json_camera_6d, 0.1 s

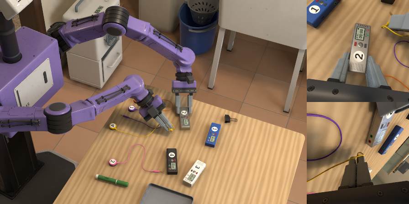R 56 95 1959, 63 74 26, 78 -61 -16, 6. L 124 34 2039, 1 99 12, -100 2 -4, 37. Camera 1530, 2 -68 -73
{"right": {"position": [0.056, 0.095, 1.959], "rotation": [-0.036, -0.303, 0.952, 0.779, -0.606, -0.163], "gripper": 0.006}, "left": {"position": [0.124, 0.034, 2.039], "rotation": [0.042, 0.121, -0.992, -0.999, 0.015, -0.041], "gripper": 0.037}}

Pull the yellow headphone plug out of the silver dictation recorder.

{"right": {"position": [0.052, 0.110, 1.955], "rotation": [0.039, -0.341, 0.939, 0.795, -0.559, -0.236], "gripper": 0.000}, "left": {"position": [0.124, 0.034, 2.039], "rotation": [0.043, 0.121, -0.992, -0.999, 0.015, -0.041], "gripper": 0.027}}
